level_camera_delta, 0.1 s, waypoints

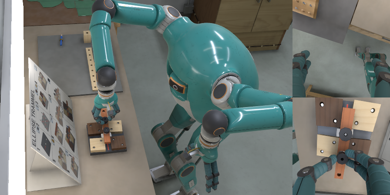R -44 1268 1053, 1 100 0, -94 1 -34, 15, tips 0 -17 146, 12 16 146, -12 16 147. L 274 1101 729, 0 100 0, -46 0 89, 126, tips 0 75 145, 12 -74 147, -12 -74 147. Base. Camera 1339, 7 73 68, 100 -9 0

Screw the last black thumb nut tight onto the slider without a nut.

R500500500501557501486t500509496i500494497m500493498 L500500500 B500500500
